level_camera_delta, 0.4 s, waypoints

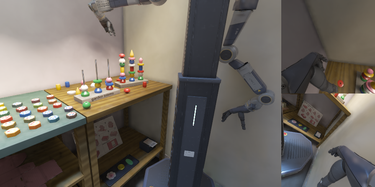R 579 466 800, 0 100 0, -62 0 78, 96, tips 15 -12 123, 21 106 124, 4 106 125, -13 107 122, -28 104 102. L -231 -70 1311, 37 93 -6, -15 0 -99, 59, tips 15 3 124, 14 -97 126, 6 -44 74, -10 -41 66, -21 -39 60. Base. Camera 1172, 0 32 95, 100 -1 0

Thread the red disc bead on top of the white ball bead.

R500506500 L524611491500495500501t500501500i500500500m500500500r500500500l500500500 B500500500
